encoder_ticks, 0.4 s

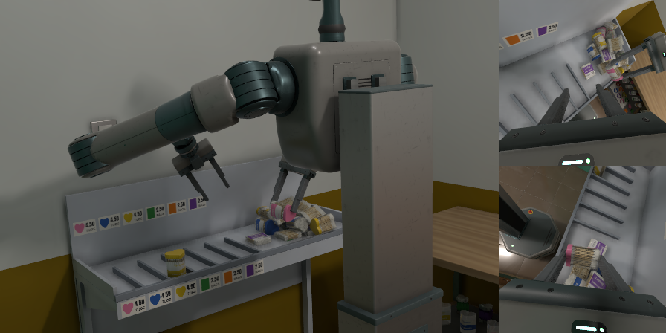R joints 81 55 -111 116 -95 41 -45, 503 -183 129, 3 47 -88, 97 18 14, 78. L joints 64 42 -75 115 -102 63 47, 548 55 218, 8 -54 -84, -39 -79 47, 67. Torso joints 921. Base. Camera -991 999 630, 80 -56 -19, -58 -81 -5
2966,2670,783,3366,970,2515,1536,78,2776,2522,1195,3362,889,2766,2585,67,921,0,0,2048

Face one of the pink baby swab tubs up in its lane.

2979,2605,837,3256,1194,2569,1800,75,2775,2515,1170,3412,770,2655,2288,81,921,0,0,2048
